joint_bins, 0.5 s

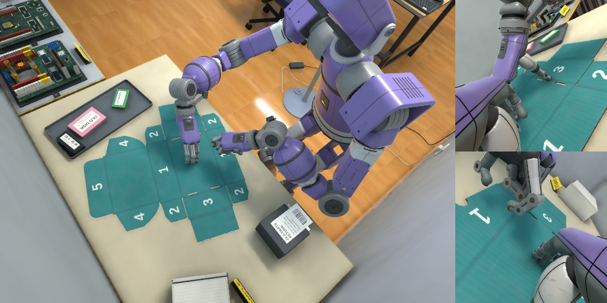R joints 63 27 -42 87 72 -74 -55, 511 -55 14, 11 3 -99, 4 100 3, 96, tips 16 -12 123, 21 106 124, 4 107 125, -13 107 122. L joints 36 25 -43 132 9 -79 27, 402 13 44, 16 -8 -98, -87 47 -18, 29, tips 16 -16 107, 16 -77 107, 6 -44 74, -10 -40 66. Torso joints 455. Base. Camera 667 467 960, -26 -42 -87, -93 35 10

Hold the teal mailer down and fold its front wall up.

128 128 128 128 128 128 128 236 127 128 128 128 128 128 127 128 129 128 128 128 103 138 121 124 109 157 130 77 128 128 128 128 128 128 128 128 128 128 128 128 128 128 128 128
